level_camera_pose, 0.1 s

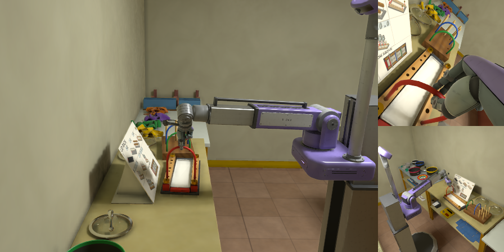R -23 596 1614, 1 100 4, 0 -4 100, 9, tips 15 35 122, 24 60 122, 6 59 123, -8 28 64, -17 31 56. Base. Camera 1659, 1 29 96, 100 -2 0
R494649653501600504500496600009t500500500i500500500m500500500r500500500l500500500 B500500500

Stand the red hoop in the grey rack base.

R494649653501600504500496600015t500497500i500504500m500503500r500500499
